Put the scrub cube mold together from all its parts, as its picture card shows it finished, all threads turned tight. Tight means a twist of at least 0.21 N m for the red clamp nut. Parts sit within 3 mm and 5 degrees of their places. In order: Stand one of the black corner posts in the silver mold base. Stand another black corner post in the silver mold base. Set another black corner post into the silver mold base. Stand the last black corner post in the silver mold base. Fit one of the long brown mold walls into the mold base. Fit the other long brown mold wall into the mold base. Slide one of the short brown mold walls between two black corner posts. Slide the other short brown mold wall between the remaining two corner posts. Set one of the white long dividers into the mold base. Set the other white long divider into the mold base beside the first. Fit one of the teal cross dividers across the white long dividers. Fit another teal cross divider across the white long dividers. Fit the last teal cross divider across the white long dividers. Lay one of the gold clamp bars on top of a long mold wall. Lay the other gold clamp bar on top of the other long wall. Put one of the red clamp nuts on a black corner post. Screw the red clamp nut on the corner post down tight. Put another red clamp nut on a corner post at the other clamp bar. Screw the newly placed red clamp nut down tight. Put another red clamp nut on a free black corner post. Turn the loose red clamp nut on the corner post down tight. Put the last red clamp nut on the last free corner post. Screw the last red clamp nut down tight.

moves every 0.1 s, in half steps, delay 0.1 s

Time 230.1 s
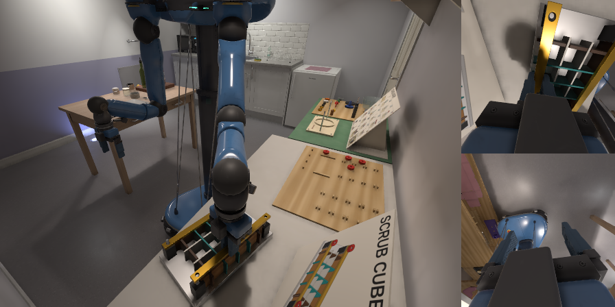C532 R364632462500600500410500544094e402599528 L499624335500600500431500573017e499568415

L499524502
L500502500
hold
hold
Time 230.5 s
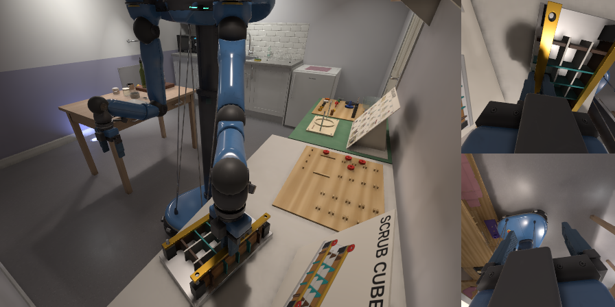C532 R364632463500600499410500544094e402599528 L499624336500600500431500573017e499569415

hold
L501500502
hold
L501492502
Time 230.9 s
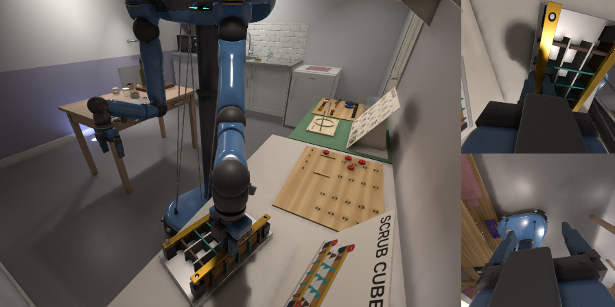C532 R364632462500600500410500544094e402599528 L499624335500600500431500573017e499569415

L501482502
L501478502
L499482502
L500490500
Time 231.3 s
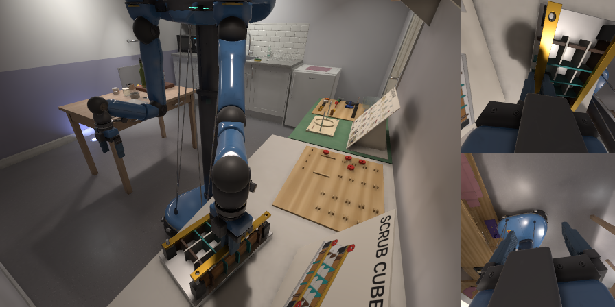C532 R364632462500600500410500544094e402599528 L499622336500600500431500573017e500569415

L500496500
L500498500
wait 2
L500500500
L500504500
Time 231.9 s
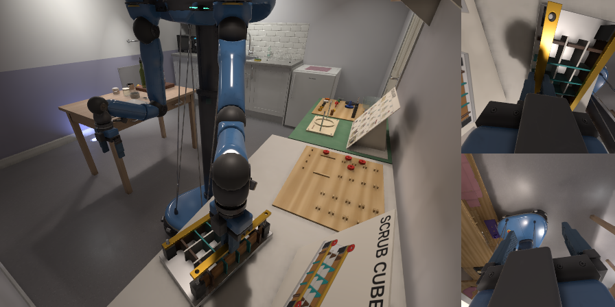C532 R364632462500600500410500544094e402599528 L499620335500600500431500573017e500569415

L498508499
L500510500
L500508500
L499506502
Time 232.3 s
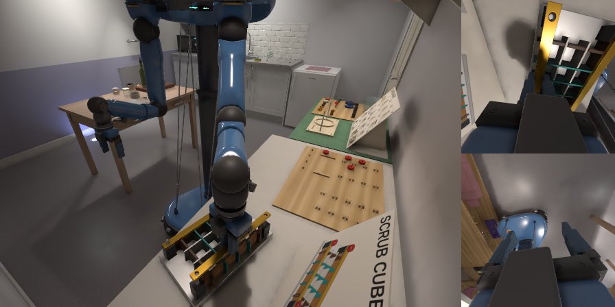C532 R364632462500600500410500544094e402599528 L499622335500600500431500573017e499568415

L499504502
L499502502
L500504500
L500508500
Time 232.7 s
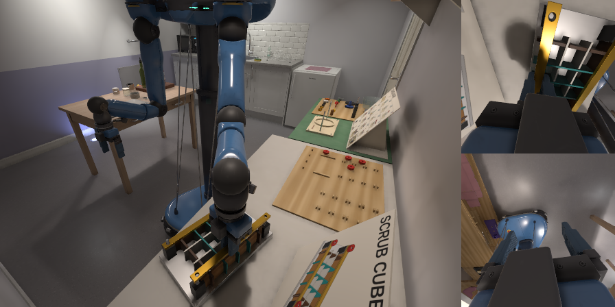C532 R364632462500600500410500544094e402599528 L499623335500600500431500573017e499569415

L500510500
L501512502
L502510501
L502508501
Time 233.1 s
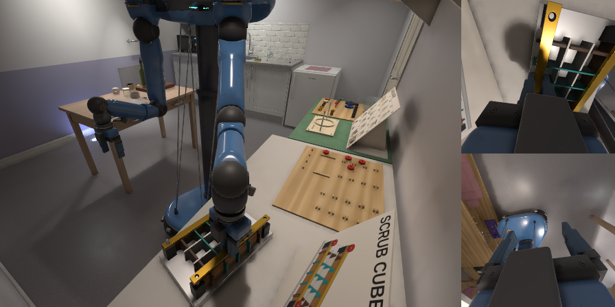C532 R364632462500600500410500544094e402599528 L499626335500600500431500573017e499569415

L501508502
L501508502
L501508502
L502508501
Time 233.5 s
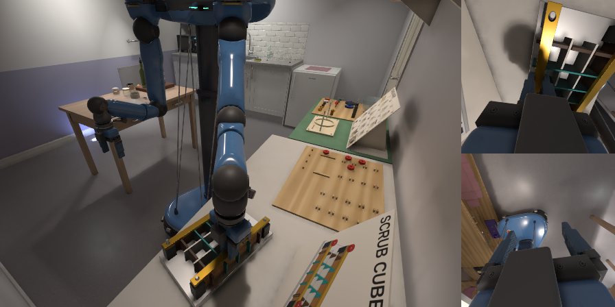C532 R364632462500600500410500544094e402599528 L499628335500600500431500573017e499569415

hold
hold
L501500502
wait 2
L501500502500500500510
